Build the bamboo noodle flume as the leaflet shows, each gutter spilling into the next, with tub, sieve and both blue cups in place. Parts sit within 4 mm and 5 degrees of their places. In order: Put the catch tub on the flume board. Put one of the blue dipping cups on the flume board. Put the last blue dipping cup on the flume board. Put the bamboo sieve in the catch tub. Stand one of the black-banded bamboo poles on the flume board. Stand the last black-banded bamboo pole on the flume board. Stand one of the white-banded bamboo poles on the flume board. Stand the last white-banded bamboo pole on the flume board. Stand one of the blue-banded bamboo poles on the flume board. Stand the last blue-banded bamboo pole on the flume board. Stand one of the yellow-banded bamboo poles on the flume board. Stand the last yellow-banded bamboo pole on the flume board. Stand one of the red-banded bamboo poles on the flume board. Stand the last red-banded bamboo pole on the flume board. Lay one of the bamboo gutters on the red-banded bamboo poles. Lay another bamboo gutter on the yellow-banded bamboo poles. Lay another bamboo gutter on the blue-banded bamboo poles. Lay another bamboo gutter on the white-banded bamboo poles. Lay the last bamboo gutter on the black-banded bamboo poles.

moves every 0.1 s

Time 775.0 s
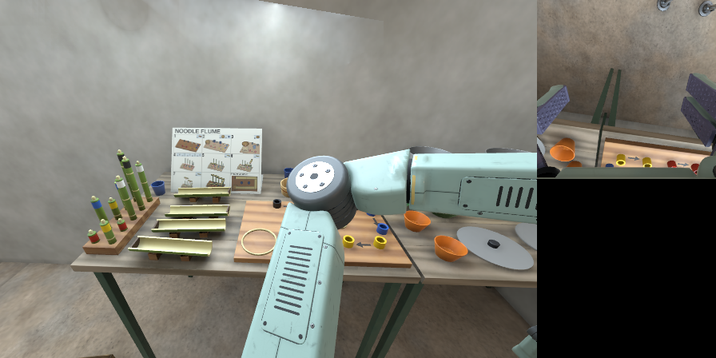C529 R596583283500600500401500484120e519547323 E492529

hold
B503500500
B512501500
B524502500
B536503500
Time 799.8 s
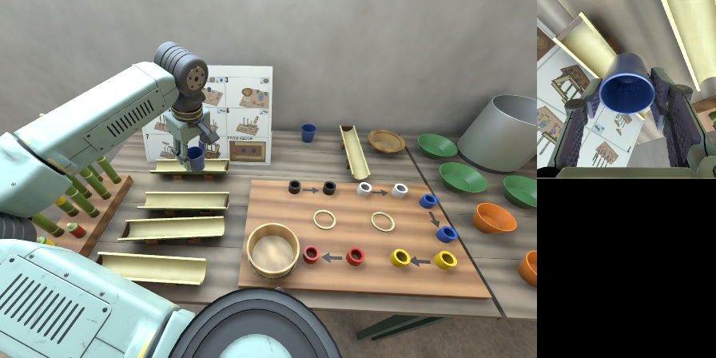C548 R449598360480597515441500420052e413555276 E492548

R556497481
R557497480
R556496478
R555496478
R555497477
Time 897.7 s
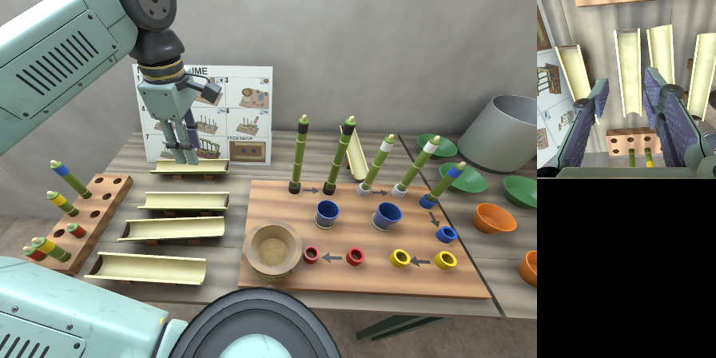C548 R454572337500600500488500401040e414542264 E492548

R443498505e498496478
R441498505e499495480
R442498504e498500488
R442498505
R441498505
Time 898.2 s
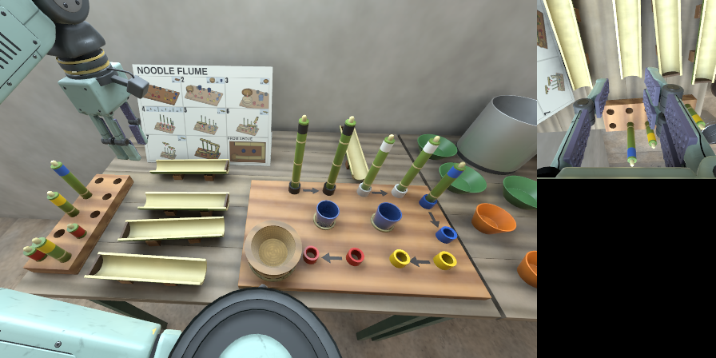C548 R426572339500600500488500401040e412543256 E492548

R443499504e501497498
R443499504e504491499
R442499504e504492504
R443500505e501501511
R441502505e500505518
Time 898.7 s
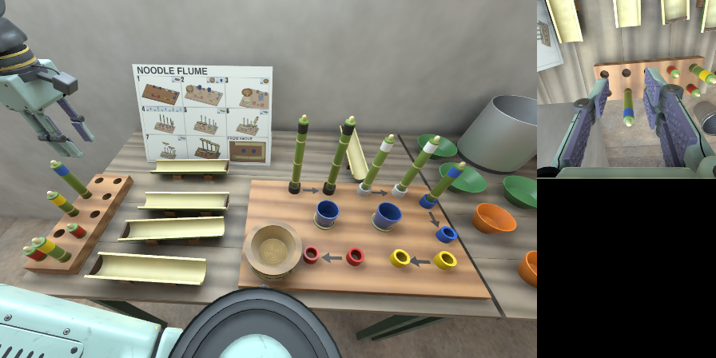C548 R393571340501600500489500401040e413542257 E492548

R446505505e501505519
R450508504
R460510504
R469512504
R481511504
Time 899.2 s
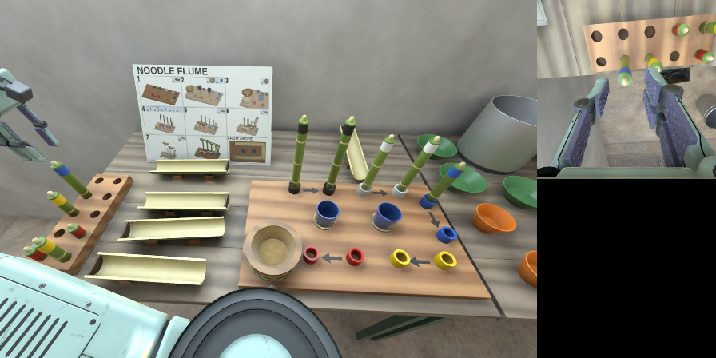C548 R371576341501600500489500401040e414545267 E492548

R491509503
R496505502
hold
hold
hold
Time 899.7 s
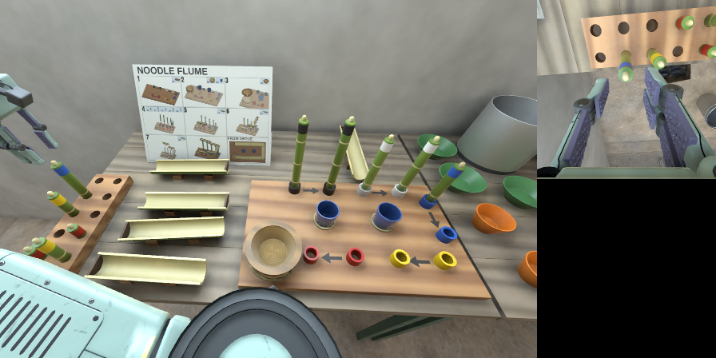C548 R370578341500600500489500401040e413546268 E492548

hold
hold
R500504500
R501511500
R500520500
R500526500
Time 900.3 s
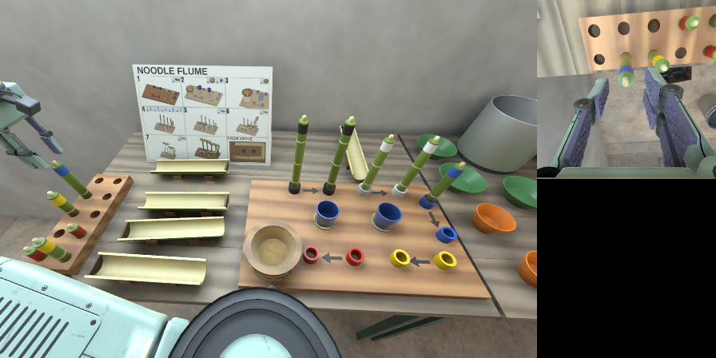C548 R370583341500600500489500401040e412548267 E492548

R500527500
R500524500
R500520500
R500515500
R500510500
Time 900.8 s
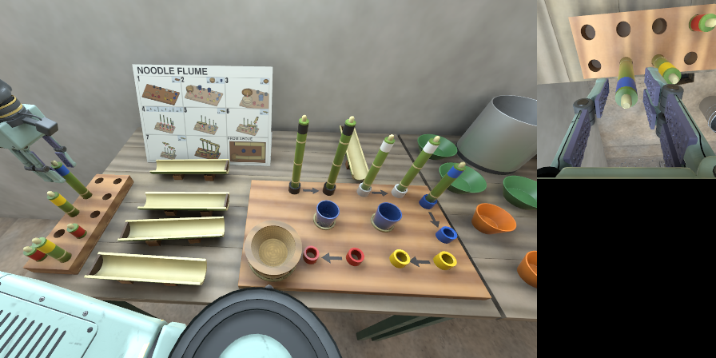C548 R370594342500600500489500401040e410554264 E492548

R500506500
R500503500
R500501500
hold
R500499500500500499460
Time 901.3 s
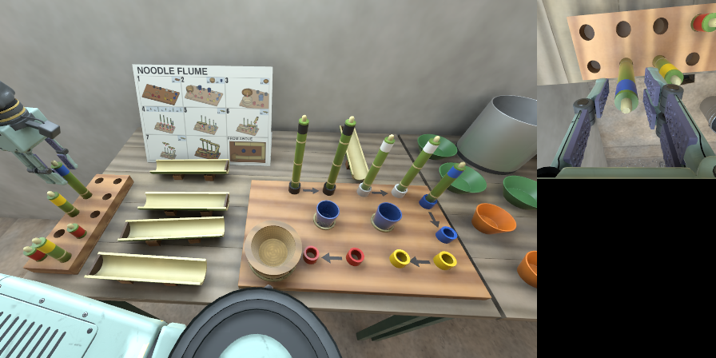C548 R370595342500600500489500401040e410555263 E492548

hold
hold
hold
hold
hold
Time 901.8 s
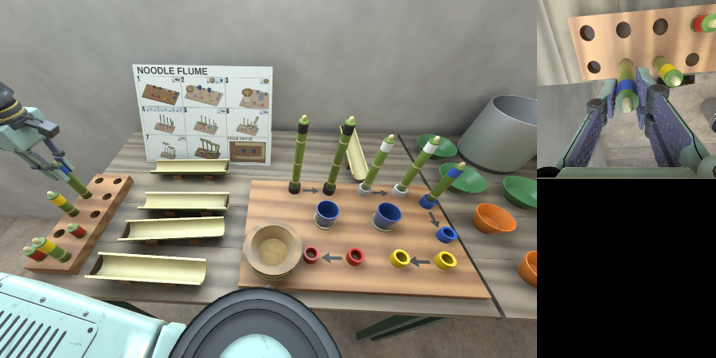C548 R370595342501600500489500401020e410555264 E492548

hold
hold
hold
hold
hold
hold
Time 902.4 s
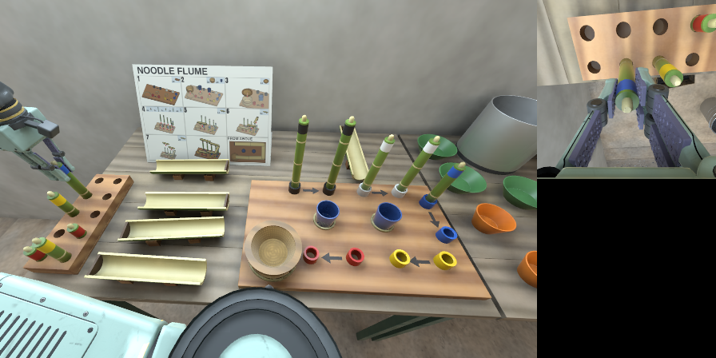C548 R370595342501600500489500401019e410555263 E492548

R500495500
R500489500
R500480500
R501474500
R508474499500499501500
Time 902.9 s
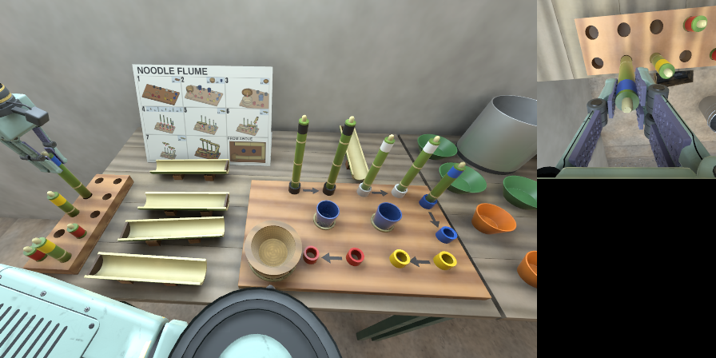C548 R370586342500600500489500401019e411551265 E492548

R516477498
R530481496500499500500
R542483495500498499500
R552486494500498499500
R555489493500498499500
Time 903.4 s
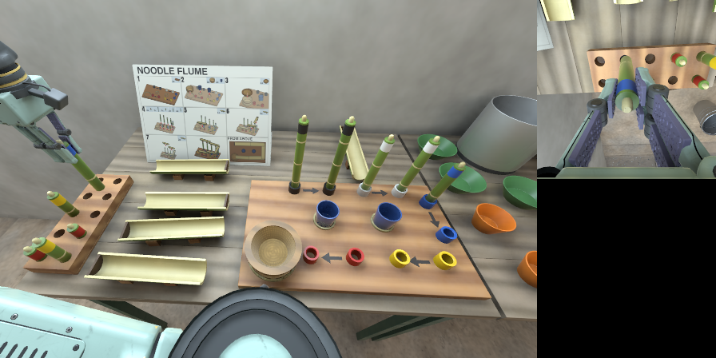C548 R389577340499600500491500400019e412546258 E492548

R558491493500498499500
R558492492499497499500
R557494492
R557495491500498498500
R558495491500498498500
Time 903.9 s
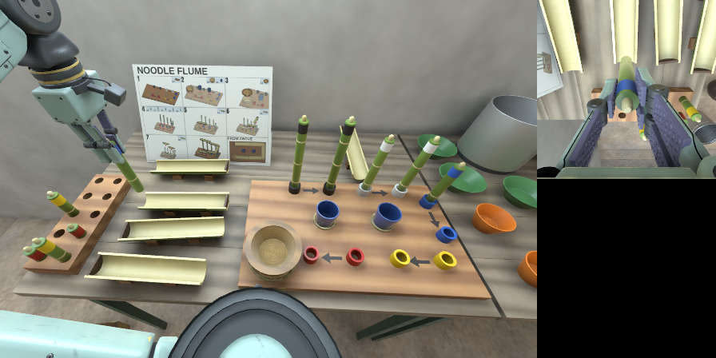C548 R419574335500600500496500400019e413542250 E492548

R559496491500498499500
R559497491e503495502
R558497491500498499500e502497506
R558497491e502498511
R558497491499498499500e503496515
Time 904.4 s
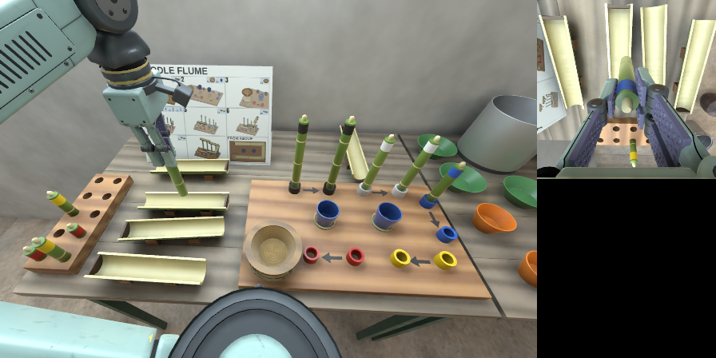C548 R449572331499600500498500400019e414538251 E492548

R559498491499498499500e503497520
R559498491e503498524
R558498491500499499500
R558499491500498499500
R559498492500498499500e513488529
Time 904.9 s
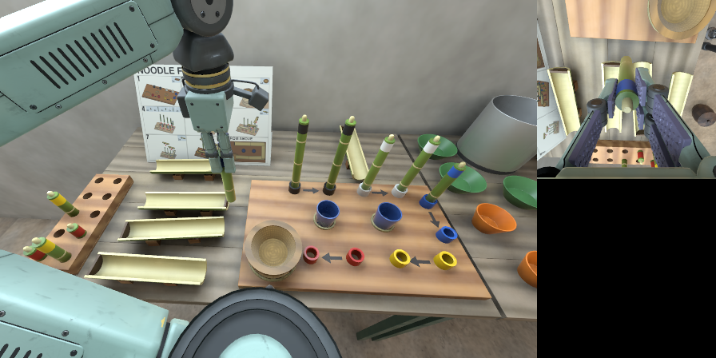C548 R479571327499600500502500400019e418534262 E492548

R558499492e513496538
R558499492500499499500e515501546
R559499492500498499500e519502550
R559498493500498499500e524500551
R559499493500498499500e530500552
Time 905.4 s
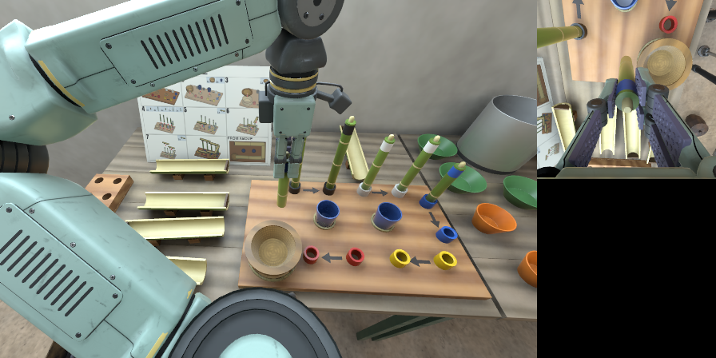C548 R509570323499600500505500400019e427532285 E492548

R559499493e535501552
R557499494500498499500e540501548
R558499494e545503547
R559499494500498499500e550505545
R559500494e552503539
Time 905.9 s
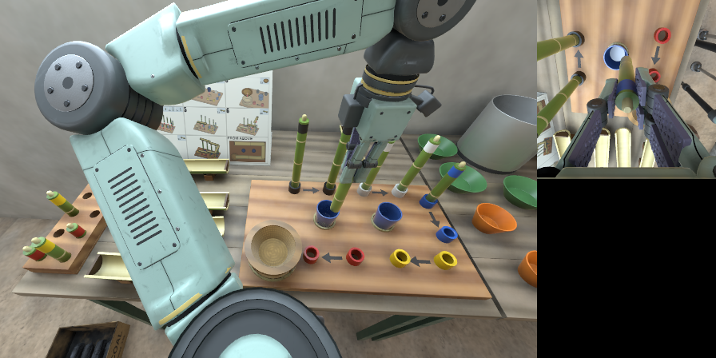C548 R539569320500600500508500400019e449532311 E492548

R558500494500498499500e555503534
R558500494e556502528
R558501495500498499500e556500521
R558502495e559506520
R559503495501498499500e559506515
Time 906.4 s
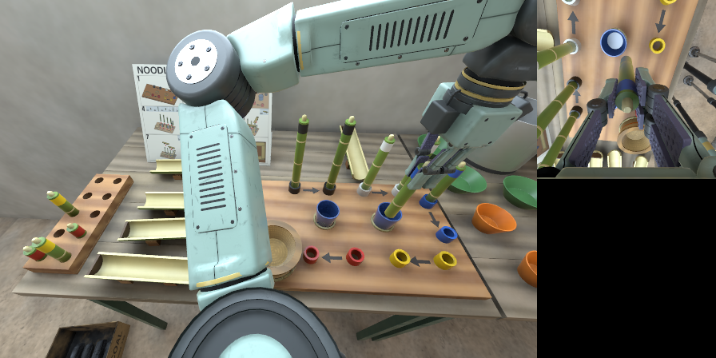C548 R568570317500600499511499401019e479533325 E492548

R558505496
R557506496501498499500
R557509496
R555513497500498499500
R547516498
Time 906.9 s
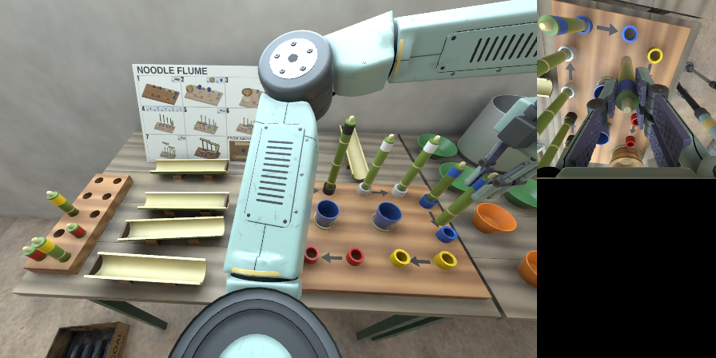C548 R597575315500600499514499401019e508533326 E492548

R536517498
R523516499501499499500
R513512500
R505506501
R501502501
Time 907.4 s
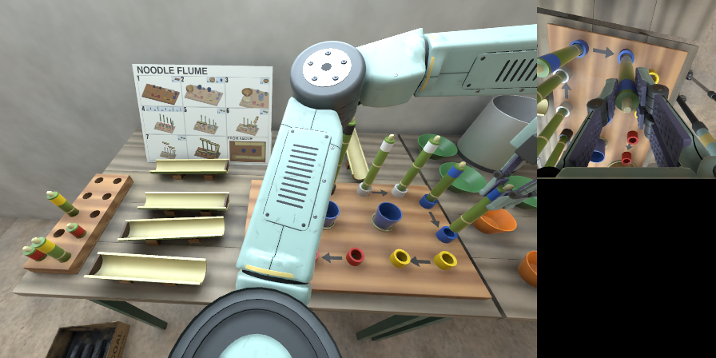C548 R606581314500600500515500401019e518536325 E492548

hold
hold
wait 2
R500504500
R500508500499500499500
R500513501
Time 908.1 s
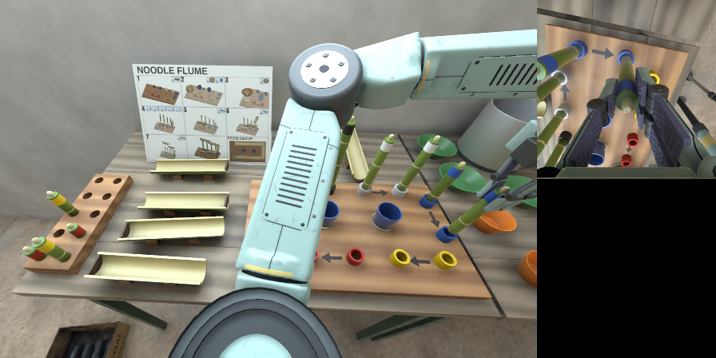C548 R606583314501600499515499401019e517537326 E492548

R499514501
R500515500
R500513500
R500511500
R500509500
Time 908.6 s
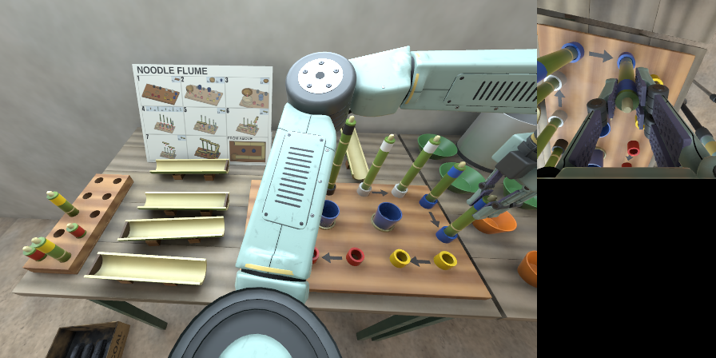C548 R606589314501600499515499401019e516540327 E492548

R500506500
R500504500
hold
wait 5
R500501500500500500521
hold
